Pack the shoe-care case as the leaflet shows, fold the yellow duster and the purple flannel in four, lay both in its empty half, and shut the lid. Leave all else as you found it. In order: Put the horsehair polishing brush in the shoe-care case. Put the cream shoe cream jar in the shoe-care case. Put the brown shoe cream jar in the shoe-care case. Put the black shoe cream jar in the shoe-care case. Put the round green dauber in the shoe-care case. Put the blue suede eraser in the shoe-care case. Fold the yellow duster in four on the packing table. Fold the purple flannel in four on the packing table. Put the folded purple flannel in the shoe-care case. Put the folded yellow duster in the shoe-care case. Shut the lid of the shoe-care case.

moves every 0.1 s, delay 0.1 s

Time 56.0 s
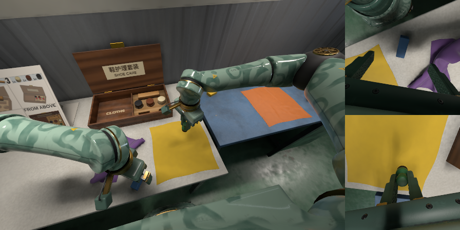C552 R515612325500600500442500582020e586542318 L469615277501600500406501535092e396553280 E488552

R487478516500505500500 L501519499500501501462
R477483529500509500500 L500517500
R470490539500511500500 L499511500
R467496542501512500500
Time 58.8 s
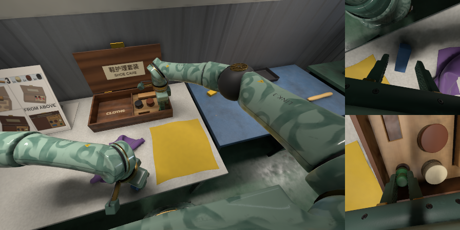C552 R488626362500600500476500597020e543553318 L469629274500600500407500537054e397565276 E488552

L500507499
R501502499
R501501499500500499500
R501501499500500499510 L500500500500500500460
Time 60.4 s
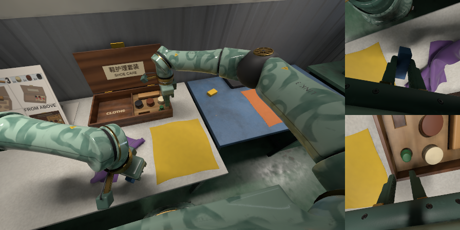C552 R500613358500600501476499597028e563543322 L469610280500600500403501524022e396548281 E488552

R546497482 L498499524501481500500
R542497484 L498499525501481500500
R534498488 L499499525500481500500
R523499492 L499499525500481500500
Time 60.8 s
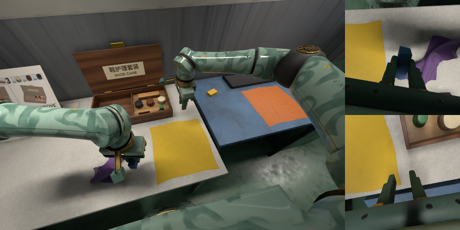C551 R518611351500600501476499597028e582542319 L468610290500600500400500496022e397546281 E488552

R512500496 L498500525501481500500
R504500498 L498499525501481500500
L499499524500481500500
L499499524500481500500
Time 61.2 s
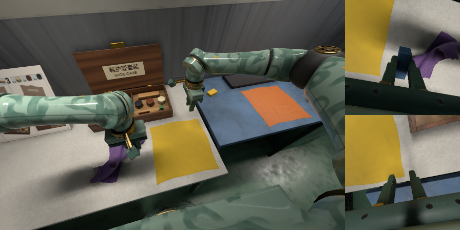C552 R522611350500600500476500597028e585542318 L468610301500600500405500468022e398545283 E488552

L499500525501481500500
L499499525501481500500
L498499524500481500500
L498499524500481500500
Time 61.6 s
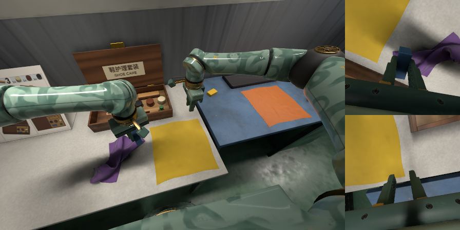C552 R522611350501600500476500597028e585542318 L467610311500600500418500443022e401543285 E488552

L499499525501481500500
L499499525501481500500
L499500524501481500500
L498500524501481500500
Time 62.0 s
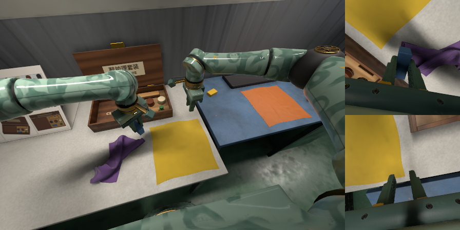C552 R522611350501600500476500597028e585542318 L467610322500600500437500423022e405542287 E488552

L498499525501481500500
L499499525500481500500
L499499524500481500500
L499499524501481500500
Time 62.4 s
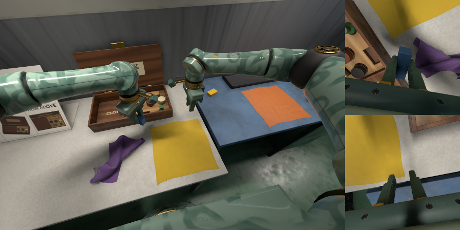C552 R522611350501600500476500597028e585542318 L467610333500600499461499408022e410542290 E488552

L499499524501481500500
L498499524501481500500
L498499525501481500500
L499499525501481500500
